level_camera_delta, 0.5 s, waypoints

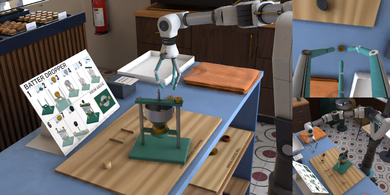R 78 695 1563, 0 100 -1, -59 1 81, 48, tips 0 -30 200, 26 15 199, -27 16 199. Base. Camera 765, -2 43 90, 100 5 0

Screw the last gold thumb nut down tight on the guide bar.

R500556501501500500501t500500500i500500500m500500500
